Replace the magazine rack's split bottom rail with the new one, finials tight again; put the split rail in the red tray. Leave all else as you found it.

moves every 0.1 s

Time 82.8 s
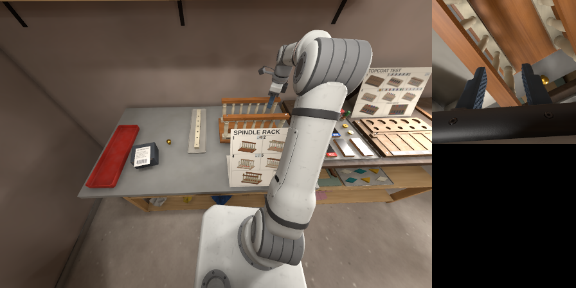C552 R570617406500600501537499593042e552532318

R462501479500464500500
R466501479500475500500
R473501482500486500500
R485501490
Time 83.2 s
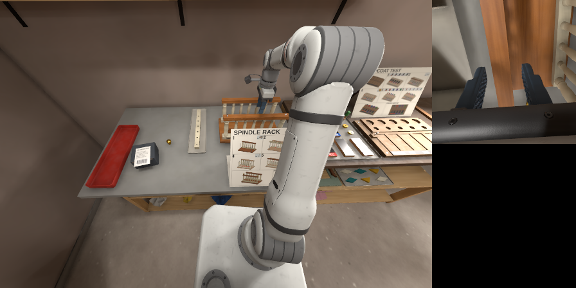C552 R556618398501600501498499600042e546526311

hold
R501500500
hold
hold
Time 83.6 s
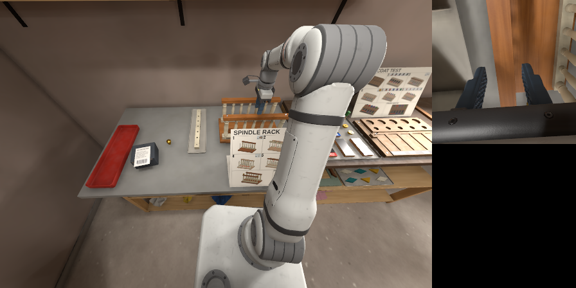C552 R555618397500600501497499600042e546526310

hold
R500511500
R500522500499499500500
R500526500
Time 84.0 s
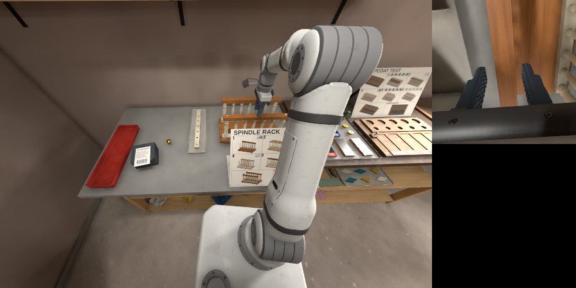C552 R555623397500600500497500600042e546527312

R500524500
R500516499
R500508500
R500503500
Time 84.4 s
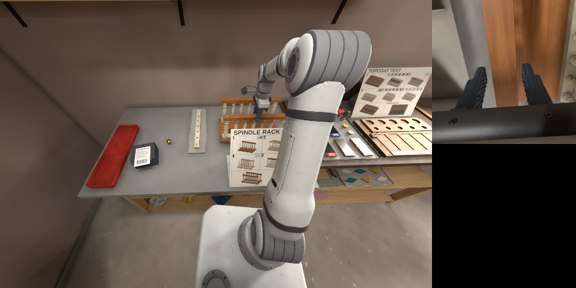C552 R555630397500600500497500600042e546529315

hold
hold
R500499500500500500460
R500499500500500500460
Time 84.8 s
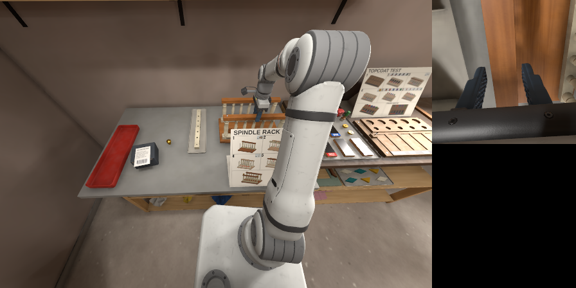C552 R555630397500600500497500600039e546529315

R500499500500500500461
R500500500
hold
hold
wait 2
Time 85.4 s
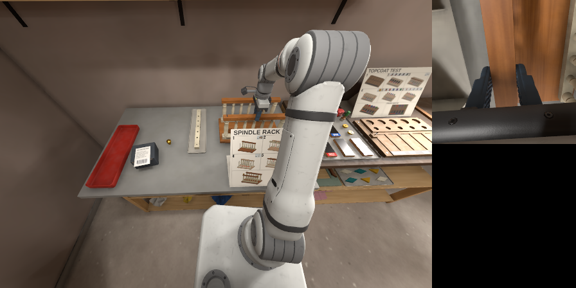C552 R555630397500600500497501600028e546529315

R500490500
R500479500
R500471500
R498468500
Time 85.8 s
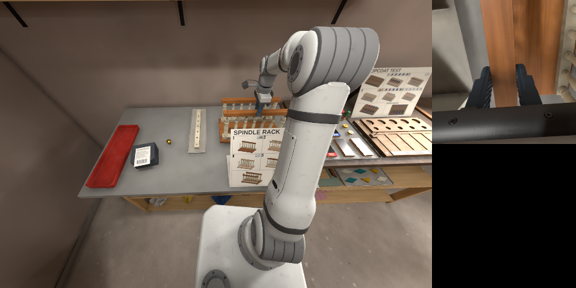C552 R555621397500600500497500600028e546527312

R490469502500499500500
R479474503500496500500
R463480506500489500500
R449486508500483500500
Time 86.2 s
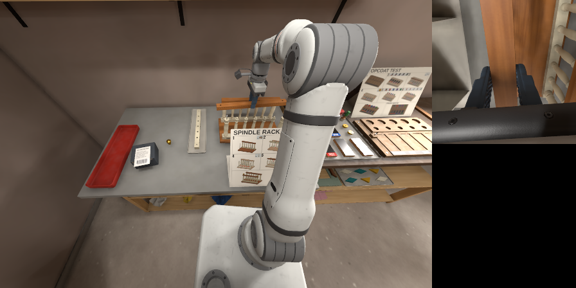C552 R542611399501600500485500599028e542526309

R441493509500478500500
R439499508500475501500
R439504507500474501500
R440507505500473500500
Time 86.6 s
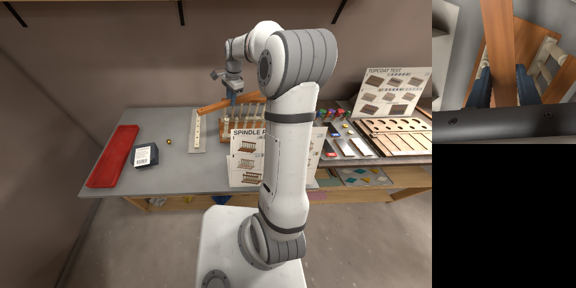C552 R516611403501600500450501586028e533528313

R440510504500473500500
R441514504500474501500
R442519503500474501500
R443522503500474501500
